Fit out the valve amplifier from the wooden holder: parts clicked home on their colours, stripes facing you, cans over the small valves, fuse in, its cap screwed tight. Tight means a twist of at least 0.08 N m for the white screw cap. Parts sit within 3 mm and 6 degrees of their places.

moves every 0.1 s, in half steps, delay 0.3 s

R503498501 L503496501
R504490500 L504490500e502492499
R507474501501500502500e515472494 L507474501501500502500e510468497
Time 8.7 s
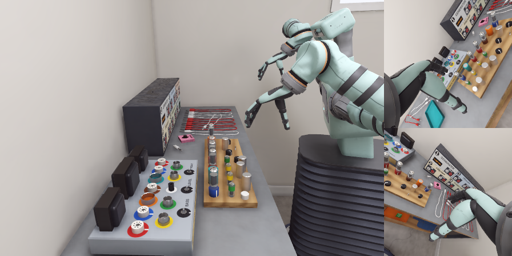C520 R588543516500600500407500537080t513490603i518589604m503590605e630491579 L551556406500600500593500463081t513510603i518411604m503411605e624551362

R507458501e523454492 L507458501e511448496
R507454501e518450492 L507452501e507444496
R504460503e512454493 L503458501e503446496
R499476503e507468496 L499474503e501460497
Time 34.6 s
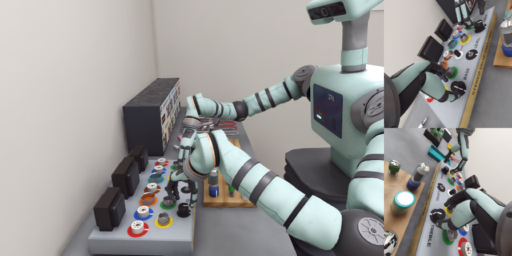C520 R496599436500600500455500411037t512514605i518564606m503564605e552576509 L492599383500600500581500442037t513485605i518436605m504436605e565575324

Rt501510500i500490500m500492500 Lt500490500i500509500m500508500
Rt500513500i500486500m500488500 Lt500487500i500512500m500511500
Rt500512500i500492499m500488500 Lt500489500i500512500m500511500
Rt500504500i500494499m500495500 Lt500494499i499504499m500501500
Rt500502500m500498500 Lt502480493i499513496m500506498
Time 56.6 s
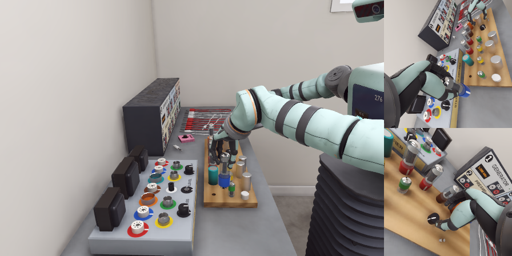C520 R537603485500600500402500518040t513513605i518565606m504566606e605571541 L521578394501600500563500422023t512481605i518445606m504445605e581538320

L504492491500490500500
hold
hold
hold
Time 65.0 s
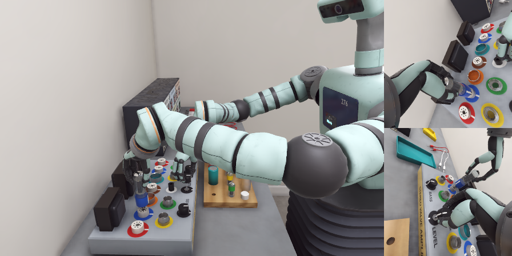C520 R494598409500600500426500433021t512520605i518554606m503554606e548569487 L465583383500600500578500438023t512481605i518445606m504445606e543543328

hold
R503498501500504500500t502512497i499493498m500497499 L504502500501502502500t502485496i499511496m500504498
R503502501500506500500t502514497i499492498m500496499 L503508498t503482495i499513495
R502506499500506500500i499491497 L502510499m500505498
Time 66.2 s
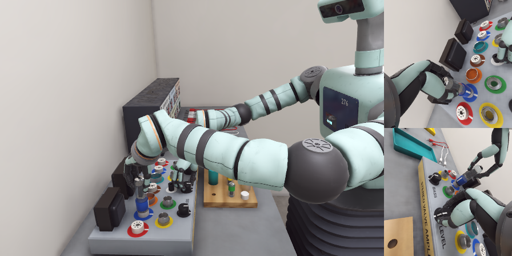C520 R494605409500600500423500436020t513521605i517554605m503554605e550573486 L465587383499600500578501437022t512480604i518445605m503446605e544545327

L503520501t504472490m501508497
L502526499
R501498502 L502526499t503473490m501508497
Rt501515496i500490497 L500520500
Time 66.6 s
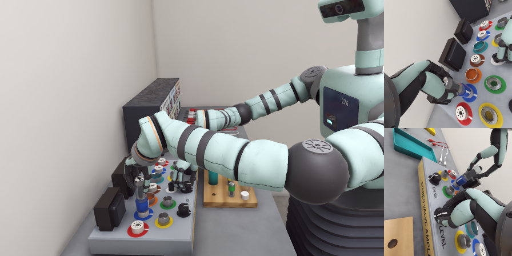C520 R494604409500600500423500436020t513521605i517554605m503554605e550573486 L465588383499600501578501437021t512480604i517445605m503446605e544546327

Rt501514496i500491497m501496499
Rt501515496i500490497m501495499
Rt502516495i499489496 L502508499
R500498500t502518495i499487496m500493498 L502498499
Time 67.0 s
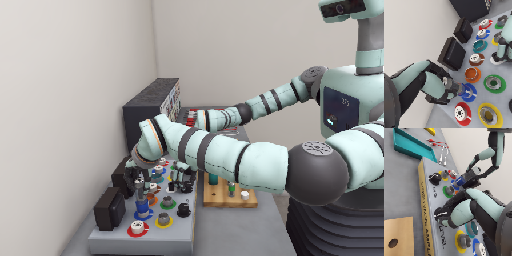C520 R494604409500600500423500436020t512521605i518554606m503554605e550573486 L465589383499600501578502437021t512479604i516445605m504446605e544547328

Rt502513497i499491497m500495498 L502498499
hold
hold
Rt500507498i500496499m500498499
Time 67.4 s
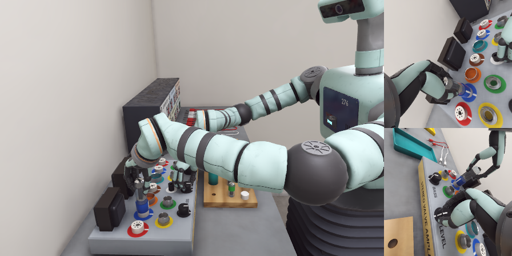C520 R494605409500600500423500436020t512522605i518554605m504554606e550573486 L465589383499600500578501437021t512480604i516445605m504446605e543547328

Rt500501500i501500500m500500501
Rt500499500i500501500m500501500
Rt500499500i500502500m500502500
Rt500498500i499502500m500502500
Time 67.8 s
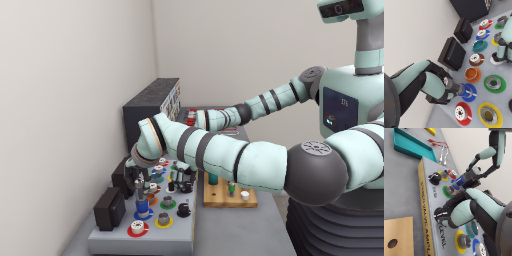C520 R494605409500600500423500436020t513521605i517554605m503554605e550573486 L465589383499600500578501437021t512480604i516445605m504446605e544546327

Rt500498500i500503500m500503500
Rt500493500i500508500m500509500
Rt500496500
Rm500505500
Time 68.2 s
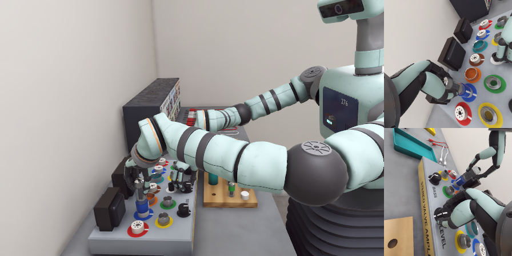C520 R494605409500600500423500436025t512518605i517557606m503556606e550573486 L465589383499600501578501437021t512480604i516445605m504446605e544546327

hold
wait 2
R503490501
R503480501
R504474503
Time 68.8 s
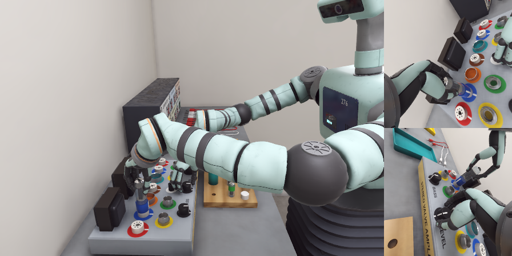C520 R494605409500600500423500436037t512514605i518564606m503564606e550573486 L465589383499600501578501437021t512480604i516445605m504446605e544546327

R504474503
R504480503
hold
hold
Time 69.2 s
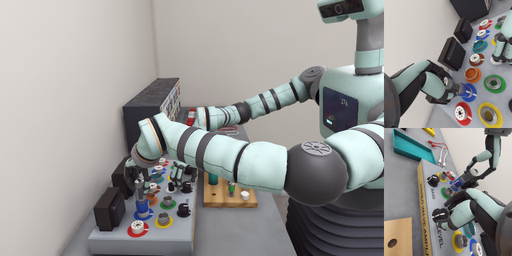C520 R494601409500600500423500436037t512514605i518564606m503564606e549572487 L465589383499600501578501437021t512480604i516445605m504446605e544546327

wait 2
Rt501505500i500497500m500496500
Rt501511500i500491500m500490500
Rt500514500i500487500m500487500
Rt500507500i500492500m500493500
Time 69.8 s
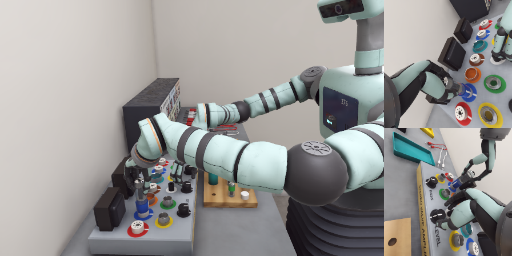C520 R494599409500600500423500436037t512514605i518564606m503564606e549571487 L465589383499600501578501437021t512480604i516445605m504446605e544546327

Rt501513496i500491497m500494497
Rt500502499i500496499m500496499
Rt501509497i500493498m500496498
Rt502520491i499486495m501492497
